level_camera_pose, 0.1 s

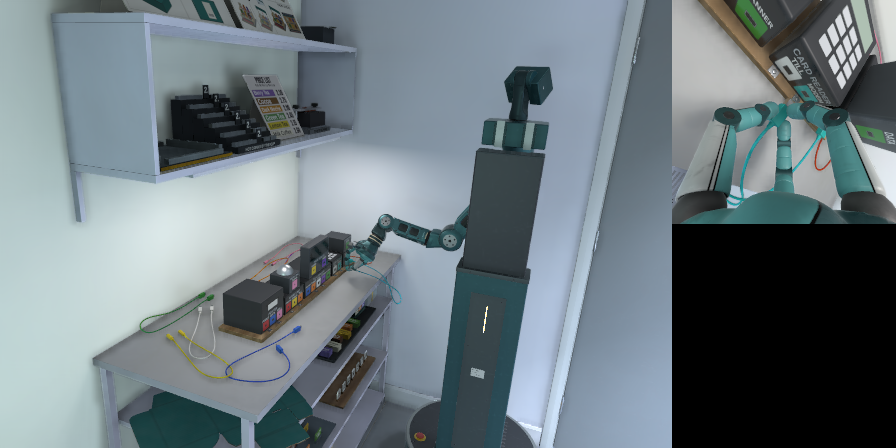R 89 773 1899, -55 76 34, 16 -31 94, 14, tips 0 -16 152, 11 6 150, -15 9 152. Base. Camera 1671, 1 30 95, 100 -4 0
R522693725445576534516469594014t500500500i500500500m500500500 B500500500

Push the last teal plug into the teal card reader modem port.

R520694728449576541527469591000t500503499m504497498
